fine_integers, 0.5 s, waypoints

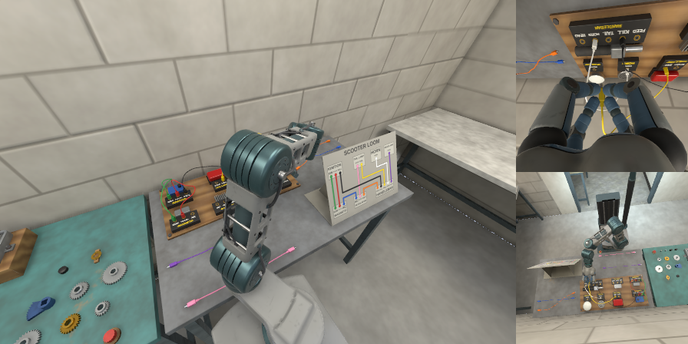R 544 -241 1047, 60 -12 -79, 65 65 39, 17, tips 0 -17 156, 15 0 156, 0 19 157, -19 0 157. Base. Head -28 42. Camera 14 125 1555, 65 -34 -67, -46 -89 0
54437,-24138,104675,10798,22530,2028,1695,0,-1690,15581,1526,0,15550,0,1905,15702,-1945,0,15679,0,0,0,-4830,7399

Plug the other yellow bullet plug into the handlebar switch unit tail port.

54401,-23325,93932,12043,19935,2587,1367,0,-1688,15578,1530,0,15546,0,1560,15561,-1601,0,15539,7,-1,-1,-4831,7399
